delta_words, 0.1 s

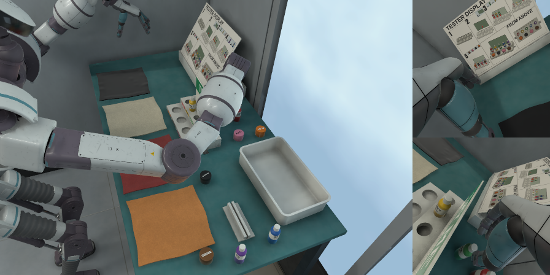R 98 835 1097, 11 99 4, -36 1 93, 36, tips 21 30 153, 30 87 154, 5 86 154. L -338 729 1468, 0 100 0, -93 0 -37, 119, tips 21 13 152, 30 -130 154, 6 -130 154. Base. Camera 968, 3 70 71, 100 -4 0

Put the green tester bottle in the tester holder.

R left 1 down 10 away 1 close 3t500501500i500499500m501500500 L right 0 B500500500
